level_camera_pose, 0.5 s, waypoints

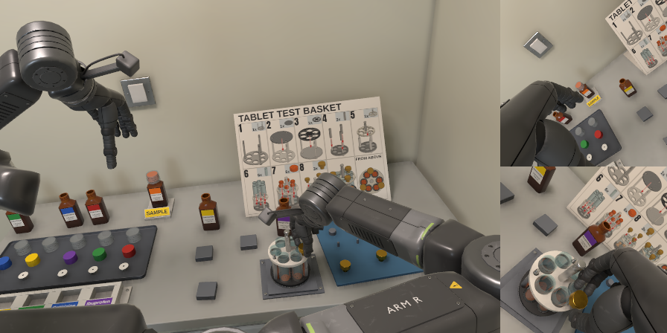R 49 611 659, 0 100 -1, -18 1 98, 24, tips 15 27 124, 24 67 126, 6 66 125, -10 40 62, -21 39 57. L -272 314 642, 0 100 0, -2 0 -100, 96, tips 15 12 123, 21 -106 124, 4 -106 125, -13 -107 122, -28 -104 102. Base. Camera 721, -6 51 86, 99 11 0
R512653415500600499482501598024t500500500i500500500m500500500r500500500l500500500 L432579411500600500498500400096t500500500i500500500m500500500r500500500l500500500 B500500500

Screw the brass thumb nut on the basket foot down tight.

R512653415500600500476500597017t501504500i500495499m501497500r500500503l500500503
